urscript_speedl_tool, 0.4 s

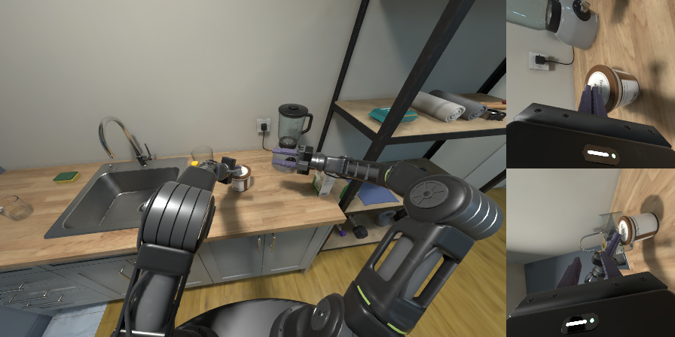R 94 430 568, -93 9 35, 8 100 -3, 45. L -75 559 635, 33 58 75, -23 82 -53, 2. Camera 698, 0 66 75, 100 0 0

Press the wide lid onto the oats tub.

speedl(in_tool([-0.001, 0.000, 0.000, 0.00, 0.00, 0.00]), a=5) # right
rq_move(152) # right
speedl(in_tool([0.000, -0.010, 0.014, 0.01, -0.01, 0.01]), a=5) # left
rq_move(255) # left
